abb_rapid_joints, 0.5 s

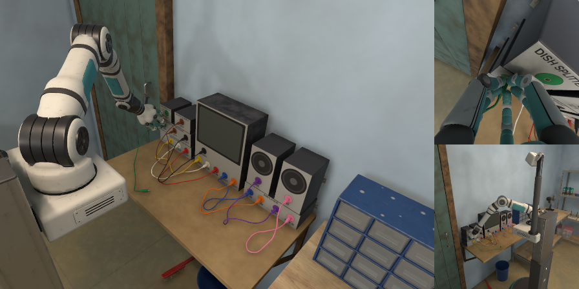R joints -46 61 84 94 -32 52, 652 420 133, 70 -3 -71, -26 -94 -21, 16, tips 0 -16 147, 14 -5 147, 9 13 147, -9 14 147, -16 -6 147. Torso joints 894. Base. Camera -96 -623 853, 63 55 -55, 69 -72 7
MoveAbsJ [-45.7,60.6,83.8,93.6,-31.6,52.1], vmax, fine, tool0;
g_MoveTo 16.0;
Set_thumb [0.0,-15.6,146.8];
Set_index [14.3,-5.2,146.6];
Set_middle [9.4,12.6,146.5];
Set_ring [-9.2,14.0,147.0];
Set_little [-15.8,-5.9,147.2];
Set_torso [894.4];
Set_base [0.0,0.0,0.0];

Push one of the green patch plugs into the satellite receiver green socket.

MoveAbsJ [-45.4,61.1,83.1,93.9,-31.5,51.5], vmax, fine, tool0;
g_MoveTo 15.2;
Set_thumb [0.0,-15.3,146.4];
Set_index [14.6,-5.2,146.8];
Set_middle [9.2,12.4,146.4];
Set_ring [-13.2,-10.0,136.0];
Set_little [-5.0,16.1,136.0];
Set_base [0.2,0.0,0.0];
